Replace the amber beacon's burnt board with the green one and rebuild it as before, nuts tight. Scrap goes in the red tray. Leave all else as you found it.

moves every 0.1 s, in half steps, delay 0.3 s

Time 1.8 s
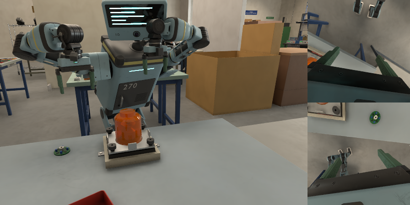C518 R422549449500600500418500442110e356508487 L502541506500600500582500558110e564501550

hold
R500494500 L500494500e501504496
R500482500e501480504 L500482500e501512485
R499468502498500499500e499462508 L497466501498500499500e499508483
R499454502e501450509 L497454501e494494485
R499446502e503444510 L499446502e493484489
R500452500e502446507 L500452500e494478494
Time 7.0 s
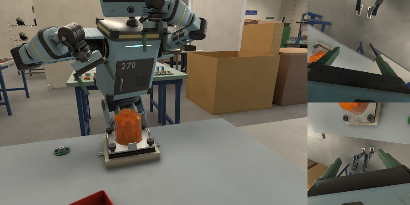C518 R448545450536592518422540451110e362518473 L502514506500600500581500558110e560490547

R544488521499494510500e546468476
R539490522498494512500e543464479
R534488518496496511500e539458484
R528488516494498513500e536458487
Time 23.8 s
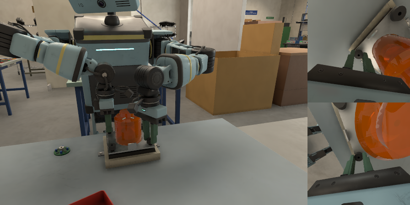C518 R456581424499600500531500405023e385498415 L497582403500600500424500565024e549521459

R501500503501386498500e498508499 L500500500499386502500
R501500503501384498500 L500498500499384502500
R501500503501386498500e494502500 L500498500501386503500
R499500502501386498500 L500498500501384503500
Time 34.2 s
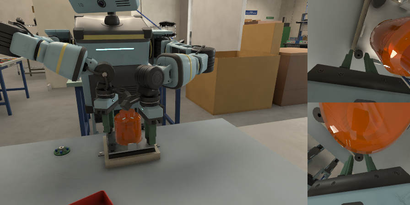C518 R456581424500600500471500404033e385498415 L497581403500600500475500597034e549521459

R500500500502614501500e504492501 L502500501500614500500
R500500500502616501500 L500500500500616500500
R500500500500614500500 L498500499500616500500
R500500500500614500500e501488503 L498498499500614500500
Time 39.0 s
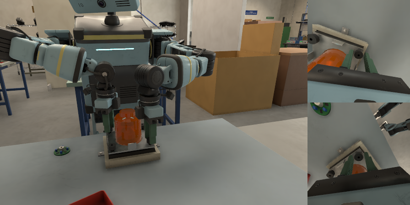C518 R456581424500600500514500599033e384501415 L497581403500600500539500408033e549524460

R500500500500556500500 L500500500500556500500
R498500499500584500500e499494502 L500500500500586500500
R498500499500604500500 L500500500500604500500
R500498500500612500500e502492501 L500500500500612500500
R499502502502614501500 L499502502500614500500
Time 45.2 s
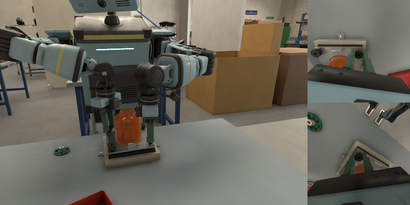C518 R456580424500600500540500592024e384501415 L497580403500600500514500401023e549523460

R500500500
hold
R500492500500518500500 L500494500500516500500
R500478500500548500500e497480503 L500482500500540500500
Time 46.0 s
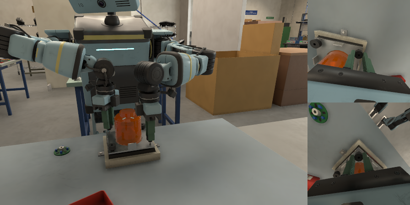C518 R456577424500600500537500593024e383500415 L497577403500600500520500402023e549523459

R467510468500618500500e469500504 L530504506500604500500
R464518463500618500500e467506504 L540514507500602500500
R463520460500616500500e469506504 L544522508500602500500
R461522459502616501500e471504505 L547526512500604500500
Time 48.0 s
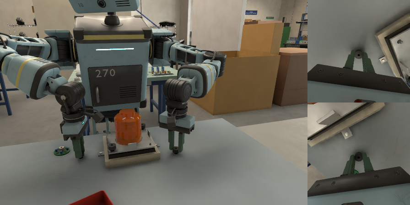C518 R434593402501600500506500400026e367504417 L520594408500600500413500550024e563527470

hold
R500490500 L500488500500502500500
R500476500500502500500 L500468500500504500500
R507458498500520500500 L492450506500528500500
R516446495502544501500 L482444517500564500500
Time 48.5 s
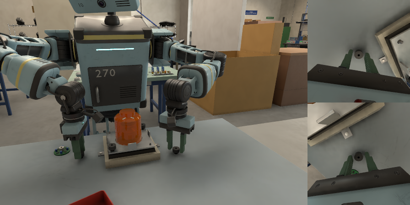C518 R434593402501600500506500400037e367504417 L520594408500600500414500550036e563527470

R526450492502568501500e519470500 L470452526500592500500e503468499
R530468491502586501500e528476497 L467470529500606500500e499474497
R533484490502596501500e534484494 L464482530502612501500
R535490491502598501500 L464486530503614499500
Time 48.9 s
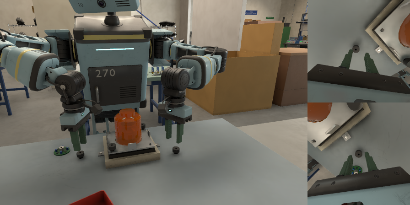C518 R437584401501600500484500401037e366500417 L517583411500600500434500575036e564523470

R535486491499598502500 L465484528500614500500
R533484490499596502500e537484498 L467482529500612500500
R534488493500596500500e539484498 L466484531500612500500
R535488491500598500500e534488499 L464484530500612500500
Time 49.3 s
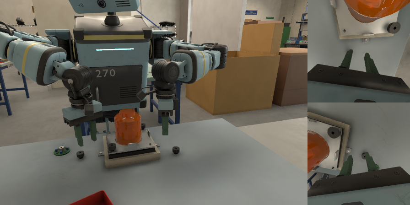C518 R444580399500600501424501436037e373497417 L509579417500600500511500599036e564519470

R533488490500598500500e536488500 L466486531500612500500
R533486490500596500500e535484501 L467484529500612500500
R535486491500596500500e537486502 L465484528502612501500
R535488491502598501500e539488503 L464484530502614501500
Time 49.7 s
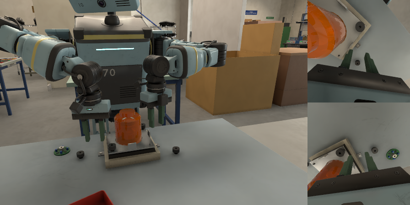C518 R451577397500600500400500503037e381494416 L501575423500600500582500558036e563516469

R533486490500596500500e539484505 L465482528500612500500
R532488492500596500500e538482507 L466486531500612500500
R530488491500586500500 L472494526500592500500
R526490492500570500500 L482506515500562500500
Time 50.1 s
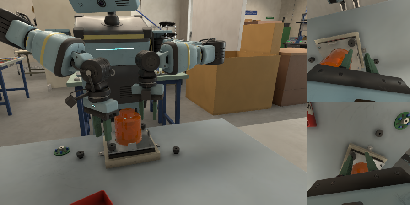C518 R459574395500600501427500569037e390491417 L494572429500600500597500477036e561514467

R516496495500544500500 L491512508500532500500
R507498498500518500500 L497506503500512500500
hold
hold
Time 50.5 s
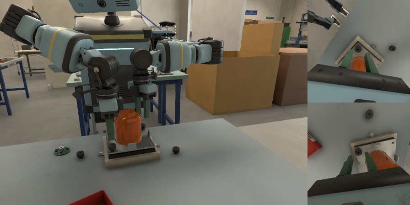C518 R465572394500600500477500597037e397488418 L489571434500600500568500427036e558514465

hold
R498510499 L499510497
R494522500 L499522497
R494536500 L498536499
R498540499 L498540499
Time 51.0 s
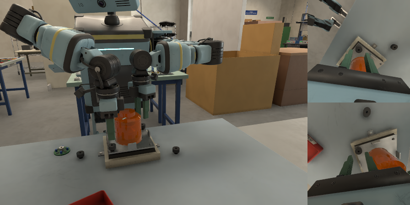C518 R465572394500600500481500598037e398488418 L488572434500600500566500425036e558514465

R500534500 L500534500
R500524500 L501524498
R500512500 L500512500
R500504500500500500463 L500504500500500500464
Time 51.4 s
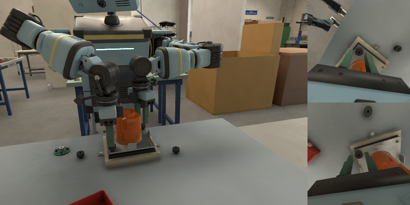C518 R464578394500600500481500598037e398492417 L488578434500600500566500425036e558518465

L500500500
hold
hold
R500500500500494500500 L500500500500494500500
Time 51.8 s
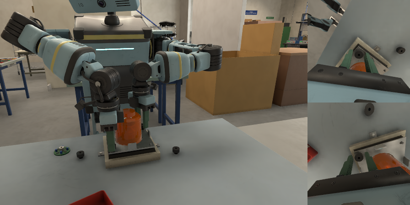C518 R464581394500600500481500598034e399493417 L488582433500600500566500425029e557519465

R500500500500468500500e502498501 L500500500500468500500
R500500500498438499500 L500500500500438500500
R500500500499412497500 L500500500500410500500e500502500
R500500500499394497500 L500500500500394500500
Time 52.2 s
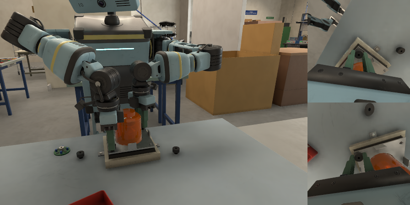C518 R464581394500600500479500598024e399494417 L488582433500600500567500426023e557520465

R500500500499386497500e489514496 L500500500500388500500
R499500502499386497500 L500500500500386500500
R499500502499384497500 L498500499500384500500
R499500502499384497500e491514497 L498500499500384500500
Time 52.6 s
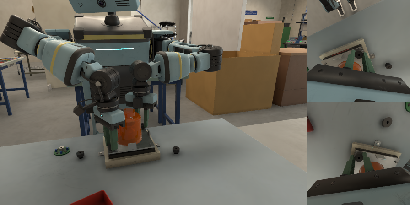C518 R464581394500600500427500568024e397496416 L488582433500600500598500478023e558520465

R499500502499386497500 L498500499500386500500
R499500502501384498500 L498500499502384501500
R499500502501384498500e492512497 L498500499502384501500e500506500
R499500502501386498500 L498500499500384500500
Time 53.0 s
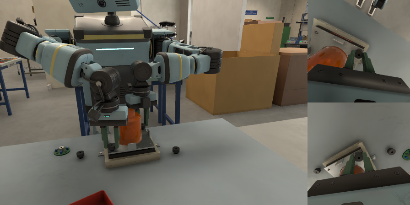C518 R464581394500600500400500501024e396499415 L488582433500600500587500550023e558523465

R499500502500384500500 L498500499500384500500
R497500501500382500500e494510498 L498500499500382500500
R498500499500380500500 L498500499500380500500
R498500499500380500500e496508499 L498500499500380500500
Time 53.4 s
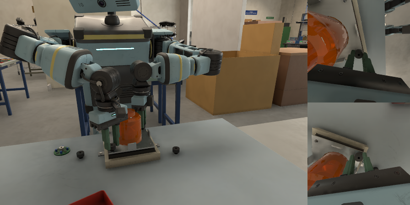C518 R464581394500600500442500418024e394502415 L488582433500600500508500600023e558524465

R498500499498380499500 L496500499500380500500
R498500499499380497500e494508500 L498500499500380500500e497508501
R499500497499380497500 L498498499500382500500
R499500497499384497500e498506499 L498498499500384500500
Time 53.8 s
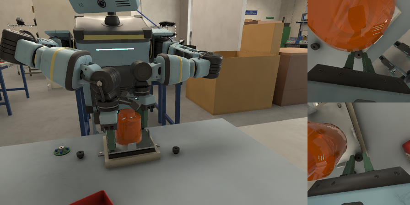C518 R465581394500600500527500404024e394504414 L488582434500600500428500569023e557528466

R499500497498386499500 L499498497500384500500
R499500497497386497500 L499498497500386500500
R499500497499386497500e494504500 L499498497500386500500
R501500498499386497500 L498498499502386501500
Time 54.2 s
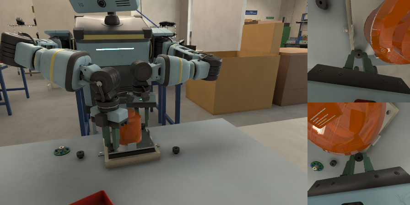C518 R464581394500600501592500460024e393506414 L488582434500600500401500488023e557530466

R501500498499390497500 L498498499502390501500
R501500498499404497500e496504499 L498498499500404500500
R501500498499426497500 L498498499500426500500e498506499
R501500498501462498500 L498498499500462500500
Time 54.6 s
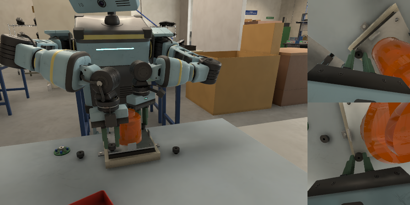C518 R464581394500600500591500542024e392508414 L488582433500600500443500418023e556534467

R502500501501488498500
hold
L500498500500500500500
R502500501501500498510 L500498500500500500510
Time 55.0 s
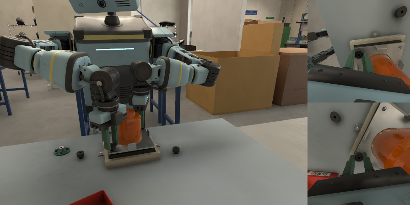C518 R464581394500600500556500583024e392509414 L488582433500600500494500400023e556536467

R502500501501500498508
hold
hold
R498500499500510500500 L500502500502510501500
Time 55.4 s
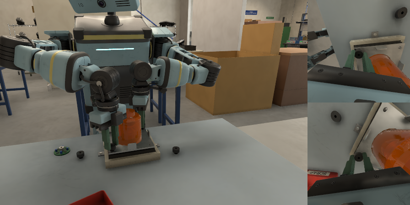C518 R464581394500600500555500583031e392509414 L488581433500600500494500400030e556536467

R498500499500538500500 L500502500500538500500
R500500500500568500500 L500500500500568500500
R500500500502594501500e504492501 L500500500500592500500
R500500500502608501500 L500500500500608500500
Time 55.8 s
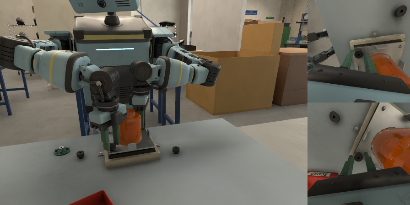C518 R464581394501600500561500579032e392509414 L488581433500600501488501401033e556536467

R501498498502614501500 L500500500500614500500
R500502500502616501500e504492499 L500502500500616500500
R500500500499616502500 L500500500497616501500
R501498503499614502500 L502498501499614502500
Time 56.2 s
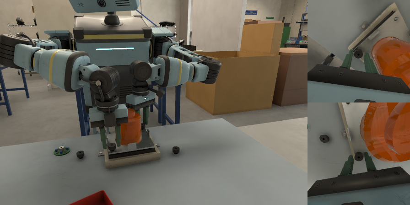C518 R464581394501600500598499521032e392508414 L488581433500600501426501432033e556533467

R500498500502614501500e504490501 L502498501500616500500
R498500499502614501500 L500500500500614500500
R500500500502616501500 L498500499500616500500
R500502500500620500500e504490501 L500502500500620500500e503482497
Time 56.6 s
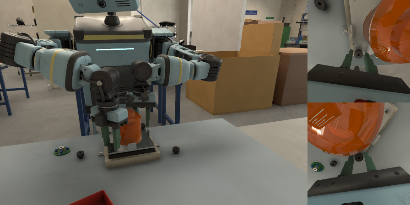C518 R464581394500600500580500440032e393506414 L488581433500600500401500512033e557530466

R500500500500620500500 L500500500499620502500
R500498500502620501500e506486502 L502498501499620502500
R500500500502618501500 L500500500500618500500
R500500500500616500500e506486502 L500500500498616499500
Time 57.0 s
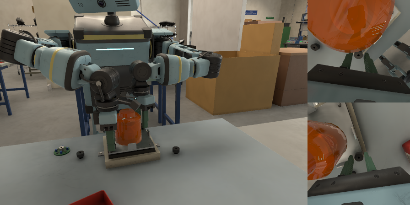C518 R464581394501600500505500400032e393504414 L488582433501600501445500584033e557527466

R499502502502616501500 L500502500500614500500
R500498500502616501500e506486502 L500498500499616502500
R500500500502614501500 L500498500499616502500
R500500500500614500500e508484503 L500500500500614500500
